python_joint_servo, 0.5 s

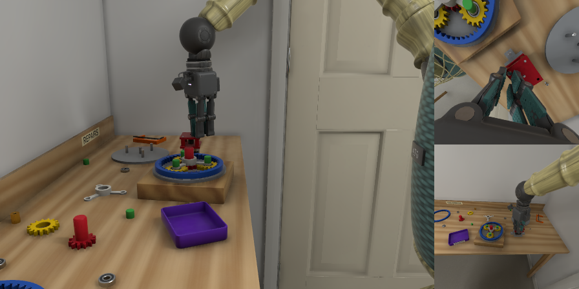R joints 149 31 19 118 -50 -52 -5, 635 -262 93, -3 -4 -100, 70 -71 0, 13. Torso joints 496. Camera 392 642 295, 21 -94 -25, -98 -22 0
arm.servo_j([2.607, 0.533, 0.333, 2.060, -0.874, -0.913, -0.082])
arm.gripper.move(0.013)
torso.move(0.496)

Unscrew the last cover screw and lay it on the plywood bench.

arm.servo_j([2.662, 0.309, 0.160, 2.058, -0.500, -0.741, 0.817])
arm.gripper.move(0.014)
